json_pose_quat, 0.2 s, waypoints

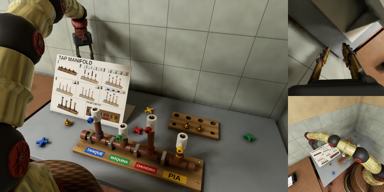R 855 46 176, -1 0 -100, -42 91 0, 48. Base. Camera -146 -239 638, 82 -4 -57, -4 -100 2
{"arm": {"position": [0.855, 0.046, 0.176], "rotation": [0.004, 0.216, -0.976, 0.000], "gripper": 0.048}, "base": [0.000, 0.000, 0.000]}

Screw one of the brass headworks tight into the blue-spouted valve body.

{"arm": {"position": [0.854, 0.046, 0.177], "rotation": [0.004, 0.216, -0.976, 0.001]}, "base": [0.017, 0.046, 0.000]}
